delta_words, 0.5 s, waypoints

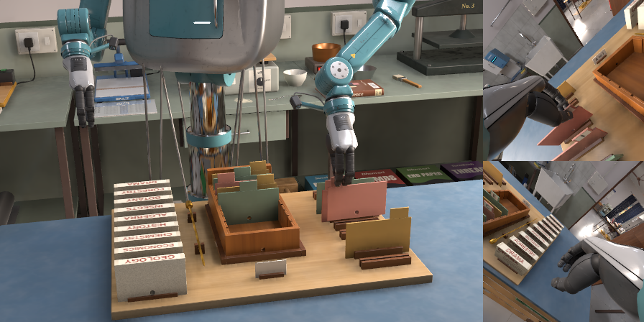R -351 448 1462, 0 100 0, 17 0 -99, 25, tips 15 27 125, 21 66 125, 4 67 125. L 191 556 1337, 0 100 0, -17 0 99, 0, tips 16 -40 124, 21 -53 124, 5 -53 124. Base. Camera 690, -1 36 93, 100 3 0

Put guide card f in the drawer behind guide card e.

R right 0 open 1t500499499i500500500m500500500 L left 45 up 96 near 5 tipaway 0t500486495i499507497m500506497 B500500500
